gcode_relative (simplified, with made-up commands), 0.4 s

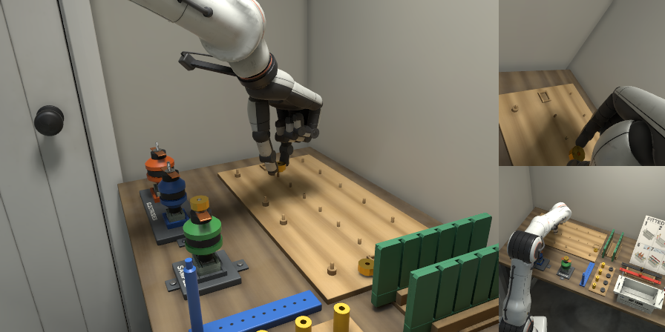R 705 -138 941, 2 0 -100, 99 13 2, 9, tips 21 46 177, 22 89 178, 9 63 93, -14 59 83, -31 58 75. Camera 155 -610 1228, 65 66 -38, 69 -72 -5

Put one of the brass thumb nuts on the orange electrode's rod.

G91 G1 X-49.9 Y67.5 Z33.3 A0.1 B0.0 C6.6 S0.0
M100 (thumb) -0.4 4.7 -1.1
M100 (index) 0.3 -4.3 -1.8
M100 (middle) 0.2 0.8 -3.3
M100 (ring) 0.5 0.8 -2.3
M100 (little) -1.2 1.6 -3.7
